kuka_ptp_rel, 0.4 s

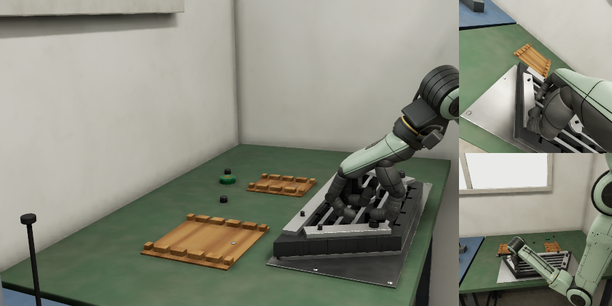R joints -47 1 118 -29 -94 46, 445 269 56, 0 1 -100, 99 -13 0, 10, tips 22 36 125, 23 79 130, 8 52 89, -13 48 80. Torso joints 727. Base. Camera 387 1175 417, 31 -92 -25, -95 -31 -4

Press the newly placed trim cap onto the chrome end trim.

PTP_REL {A1 1.68, A2 0.67, A3 3.22, A4 0.56, A5 -2.51, A6 -3.15}
GRIP(18.2)
SET_thumb({thumb_x 0.7, thumb_y -3.8, thumb_z 3.7})
